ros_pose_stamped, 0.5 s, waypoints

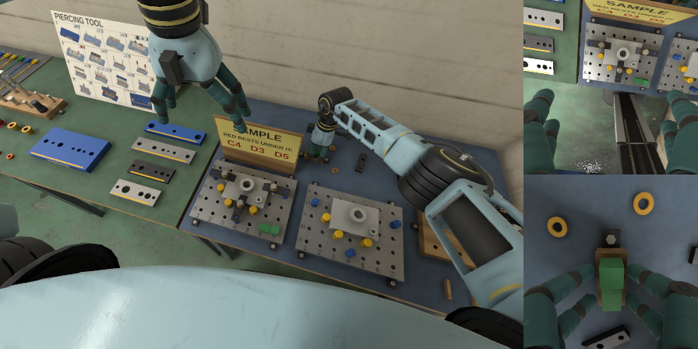R 579 -114 40, 0 0 -100, -99 14 0, 32, tips 19 -24 131, 19 24 131, -19 24 131, -19 -24 131. L 362 143 396, 0 0 -100, 0 -100 0, 112, tips 19 66 131, 19 -66 131, -19 -66 131, -19 66 131. Base. Camera 120 11 654, 48 7 -87, 15 -99 0
right_pose: {position: {x: 0.5792, y: -0.1144, z: 0.0397}, orientation: {x: -0.655, y: 0.756, z: 0.002, w: 0.001}}
right_gripper: {position: 0.0316}
right_thumb: {thumb_x: 0.0185, thumb_y: -0.0241, thumb_z: 0.1310}
right_index: {index_x: 0.0186, index_y: 0.0237, index_z: 0.1313}
right_middle: {middle_x: -0.0186, middle_y: 0.0244, middle_z: 0.1311}
right_ring: {ring_x: -0.0186, ring_y: -0.0239, ring_z: 0.1310}
left_pose: {position: {x: 0.3625, y: 0.1433, z: 0.3959}, orientation: {x: 1.000, y: 0.000, z: -0.001, w: 0.001}}
left_gripper: {position: 0.1117}
left_thumb: {thumb_x: 0.0186, thumb_y: 0.0661, thumb_z: 0.1310}
left_index: {index_x: 0.0186, index_y: -0.0661, index_z: 0.1310}
left_middle: {middle_x: -0.0186, middle_y: -0.0661, middle_z: 0.1310}
left_ring: {ring_x: -0.0186, ring_y: 0.0661, ring_z: 0.1310}
base: {forward: 0.0000, left: 0.0000, turn_left: 0.000}

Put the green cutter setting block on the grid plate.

right_pose: {position: {x: 0.5793, y: -0.1146, z: 0.0397}, orientation: {x: -0.655, y: 0.756, z: 0.001, w: 0.001}}
right_gripper: {position: 0.0005}
right_thumb: {thumb_x: 0.0185, thumb_y: -0.0064, thumb_z: 0.1273}
right_index: {index_x: 0.0186, index_y: 0.0028, index_z: 0.1256}
right_middle: {middle_x: -0.0186, middle_y: 0.0018, middle_z: 0.1249}
right_ring: {ring_x: -0.0186, ring_y: -0.0019, ring_z: 0.1253}
left_pose: {position: {x: 0.3623, y: 0.1431, z: 0.3959}, orientation: {x: 1.000, y: 0.000, z: -0.001, w: 0.001}}
base: {forward: 0.0000, left: -0.0001, turn_left: 0.000}
